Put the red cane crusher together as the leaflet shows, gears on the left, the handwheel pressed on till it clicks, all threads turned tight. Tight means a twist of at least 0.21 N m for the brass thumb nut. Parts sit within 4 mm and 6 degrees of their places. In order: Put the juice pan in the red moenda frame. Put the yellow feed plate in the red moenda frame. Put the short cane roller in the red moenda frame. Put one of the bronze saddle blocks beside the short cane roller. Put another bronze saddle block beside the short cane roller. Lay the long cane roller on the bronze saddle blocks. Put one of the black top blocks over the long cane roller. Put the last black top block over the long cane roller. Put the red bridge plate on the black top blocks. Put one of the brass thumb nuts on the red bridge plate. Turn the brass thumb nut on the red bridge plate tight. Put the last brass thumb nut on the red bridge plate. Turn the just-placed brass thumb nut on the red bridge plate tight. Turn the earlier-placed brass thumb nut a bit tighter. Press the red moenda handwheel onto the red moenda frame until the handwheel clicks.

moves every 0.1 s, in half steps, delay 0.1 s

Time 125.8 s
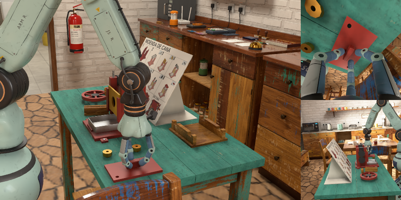C520 R490628473500600500542500409030t500473647i518510647m482511647e445492481

R500508500
hold
hold
Rt500506500i496498500m504497500
hold
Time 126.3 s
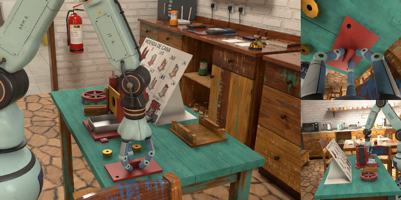C520 R490629473500600500541500409028t500475647i517510647m482510647e446492481

Rt500506500i496498500m505497500
Rt500506500i496497500m505497500
Rt500501500i496497500m505497500
Rt500500499i495497500m505497500
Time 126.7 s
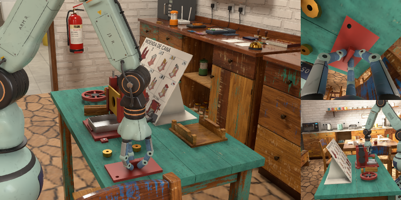C520 R490629473500600500541500409016t500480648i513507647m488507647e446492481

Ri499500500m505497500
Rm506496499
Rm506496499
Rt500509496i489493494m511493493
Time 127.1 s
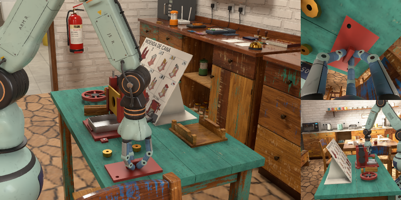C520 R490629473500600500541500409013t500478647i511507647m493506648e446492480

Rt500524487i472483478m527483476
Rt500535476i462477460m536477457
Rt500537473i462477456m537476453
Rt500537474
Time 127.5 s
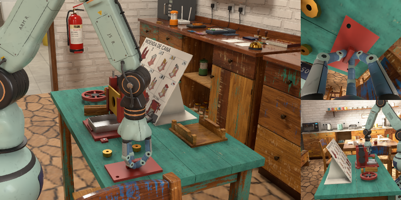C520 R490629473500600500541500409005t500481645i506504644m497504645e446492480

Rt500536475
Ri463478457m536476454
R500496500
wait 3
R499466502500492500500
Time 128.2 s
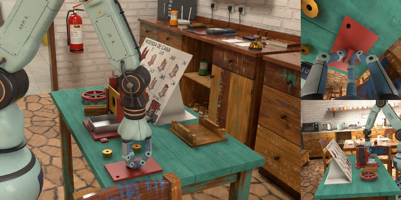C520 R490629473500600500541500409005t500481645i506505644m497505645e446492481

R499434508500482500500
R495412526501464498500
R494402544500446500500
R493398559500436500500
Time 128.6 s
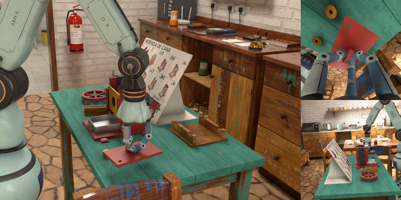C520 R489612478500600500564500423005t500481645i506505644m497505645e430485483

R492402569500434500500
R492404573499434502500
R492406575499432502500
R491410582501432503500
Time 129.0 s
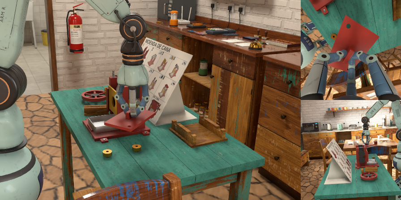C520 R488591494501600499593499463005t500481645i506505644m497505645e415481483

R490418587501432503500
R489434595502434501500
R488446606502432501500
R486462609501434503500
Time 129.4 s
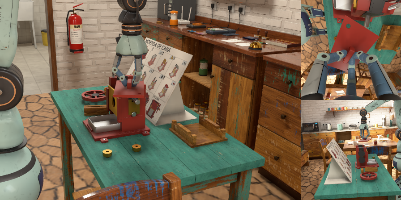C520 R485577511501600499600499507005t500481645i506505644m497505645e411480482

R488476612501440503500
R489484608502462501500
R487486601502484501500
R488490587
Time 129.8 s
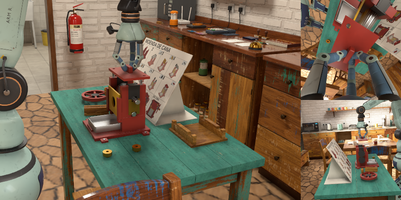C520 R483572535500600499591500542005t500481645i506505644m497505645e416481485

R492498575
R493506563
R493512551
R495518532
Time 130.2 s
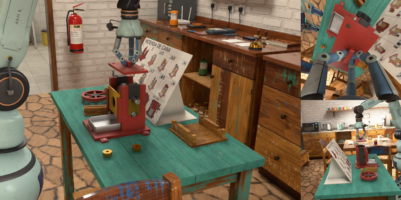C520 R480573552500600499591500542005t500481645i506505644m497505645e423484492

R499518516
R500512506
R499502502
hold
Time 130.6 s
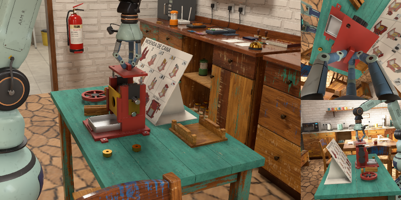C520 R480576554500600500591500542005t500481645i506505644m497505645e424484494

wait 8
R500498500
hold
hold
R497504501500502500500
R496508501501506498500
R496508501
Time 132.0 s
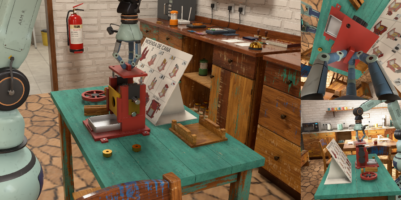C520 R480577554500600500591500541005t500481645i506505644m497505645e424484494

R498506499
R500506500
R500506500
R500510500
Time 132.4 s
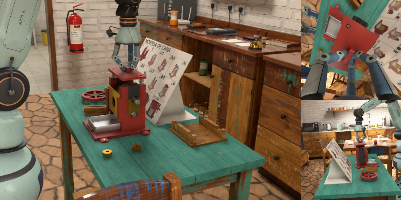C520 R480579554501600500592499540005t500481645i506505644m497505645e424485494

R501514498
R501516498
R500514500
R500512500
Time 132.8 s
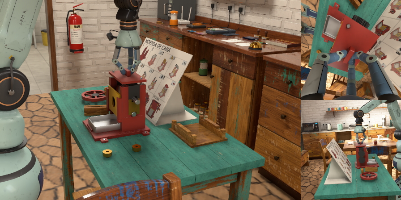C520 R480582554501600500592499540005t500481645i506505644m497505645e425485495

R500508500
hold
hold
R500504500t500502497i490493492m510491489
Rt500486499i512506502m487505501
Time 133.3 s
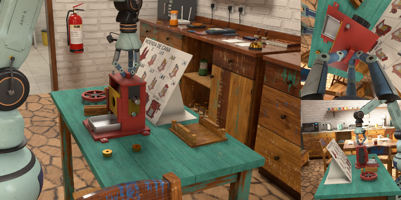C520 R480584554501600500592499540005t500481645i506505644m497505645e425485496

Rt500482499i512506503m486506502
R498502499t500484500m487506503
Rt500500501m491504502
Rt500509502i504502501
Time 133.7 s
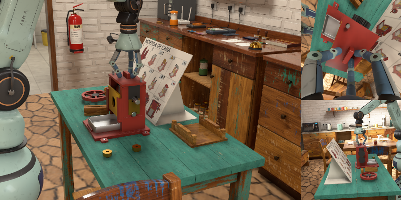C520 R480584554501600500592499540031t500464644i516509646m485509646e426485496

Rt500510501i505503501m495502501
Ri505503501
Rt500503500i505503501
Ri503502501m499501501
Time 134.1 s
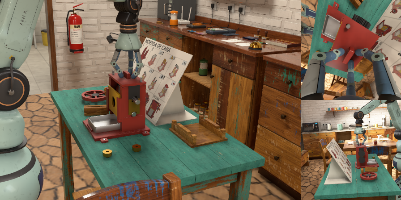C520 R480584554501600500592499540032t500473646i519511647m480511647e425485496

Ri500500501m502500500
Ri498499500m504499500
R500498500m502499500
R500474500i499500500m499500500
R500446500t500498500i504502500m494503500
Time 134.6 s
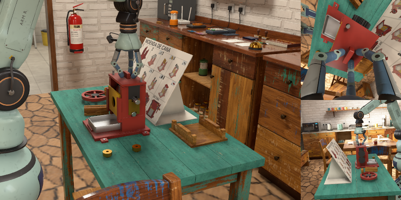C520 R480583554501600500592499540029t500475646i519511647m482511647e425485495

R500436500t500499501
R500440500
R500464500t500500501
Rt500499500
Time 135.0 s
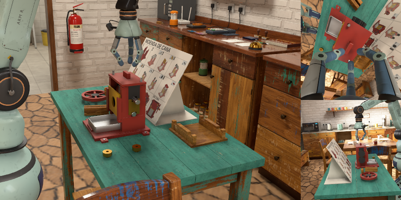C520 R480570554501600500592499540037t500474647i523513647m477513647e422484492

hold
hold
B499500500
B490501500
B477501501
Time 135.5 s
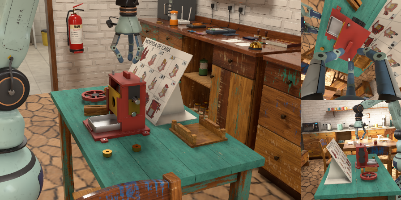C520 R479570554501600500592499540038t500473647i524513647m476514647e421484492

B467502501
B468502501
B480501501
hold
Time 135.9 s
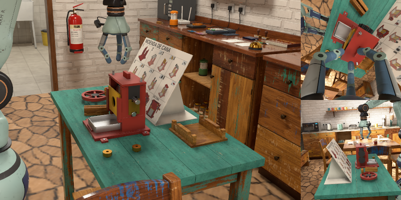C520 R467570550501600500592499540038t500473647i524513647m476514647e411484488

hold
R506502502
hold
hold
